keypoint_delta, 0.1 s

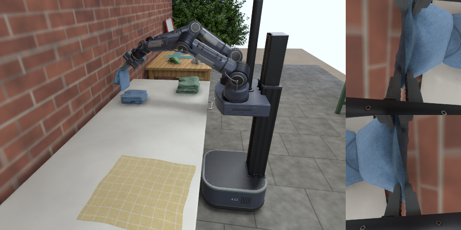R -324 399 1582, -76 64 8, -63 -76 12, 6. L -344 400 1479, -73 65 21, 64 76 -13, 6. Base. Camera 1457, -1 46 89, 100 3 0

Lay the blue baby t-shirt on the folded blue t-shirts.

R479509505496496499503505498 L480509504495495501503505500 B500500500
